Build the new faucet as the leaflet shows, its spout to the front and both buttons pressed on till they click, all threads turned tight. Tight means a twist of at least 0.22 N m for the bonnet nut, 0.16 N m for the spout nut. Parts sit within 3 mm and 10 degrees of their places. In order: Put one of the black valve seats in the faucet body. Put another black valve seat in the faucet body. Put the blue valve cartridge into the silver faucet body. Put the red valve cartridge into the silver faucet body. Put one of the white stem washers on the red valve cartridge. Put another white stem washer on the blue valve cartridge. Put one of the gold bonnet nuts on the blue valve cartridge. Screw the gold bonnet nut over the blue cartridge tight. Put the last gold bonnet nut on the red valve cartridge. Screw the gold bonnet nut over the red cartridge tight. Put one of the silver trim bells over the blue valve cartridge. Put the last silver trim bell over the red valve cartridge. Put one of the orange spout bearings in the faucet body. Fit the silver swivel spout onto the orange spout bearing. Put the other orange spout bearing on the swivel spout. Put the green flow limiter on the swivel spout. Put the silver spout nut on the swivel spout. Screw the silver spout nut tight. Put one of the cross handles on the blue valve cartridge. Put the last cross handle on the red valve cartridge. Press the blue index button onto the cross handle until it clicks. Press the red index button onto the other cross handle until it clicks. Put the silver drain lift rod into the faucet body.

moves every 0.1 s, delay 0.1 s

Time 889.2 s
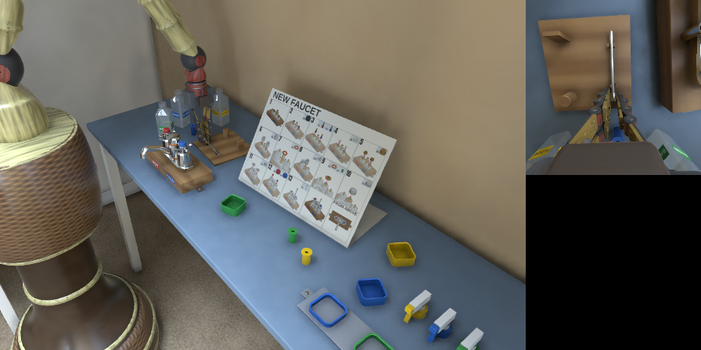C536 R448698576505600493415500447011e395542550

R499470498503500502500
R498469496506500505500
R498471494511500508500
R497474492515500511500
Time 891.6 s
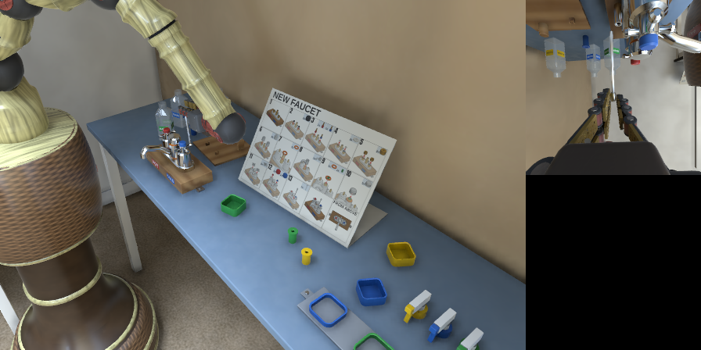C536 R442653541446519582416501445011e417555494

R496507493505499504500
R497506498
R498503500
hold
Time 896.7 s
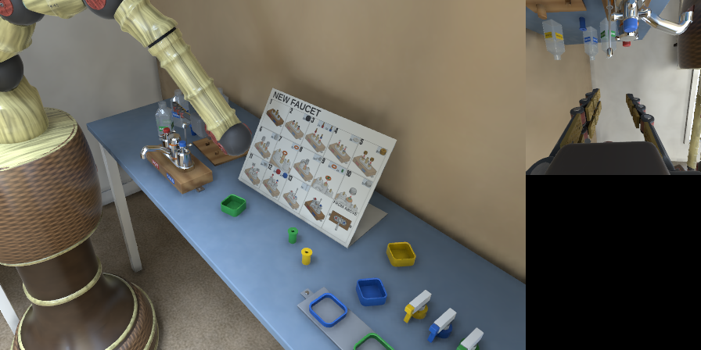C536 R446643530446508584416501445050e418557488

hold
hold
hold
hold
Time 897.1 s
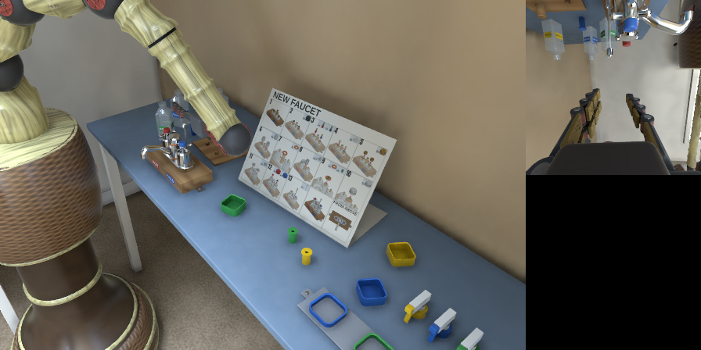C536 R446643530446508584416501445050e418557488

hold
hold
hold
hold
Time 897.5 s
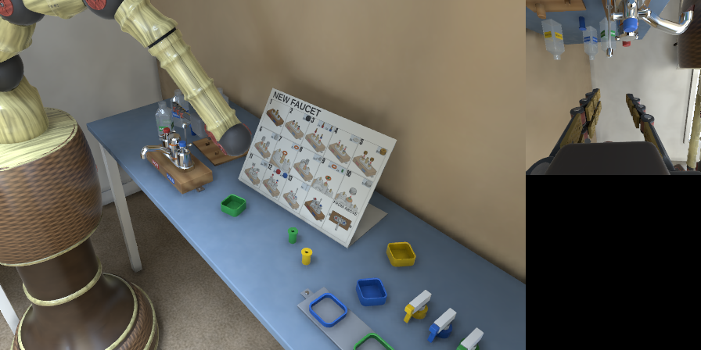C536 R446643530446508584416501445050e418557488

done
